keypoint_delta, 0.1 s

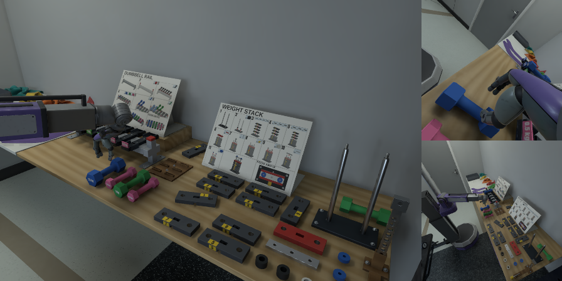R -428 539 1015, 0 100 1, -88 -1 48, 44, tips 15 18 122, 23 77 123, 7 77 123, -9 31 78, -18 33 70. Base. Camera 630, 1 41 91, 100 -2 0

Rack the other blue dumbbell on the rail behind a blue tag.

R508517485502499498502500498t499499500i500500500r500500499l501500501 B500500500
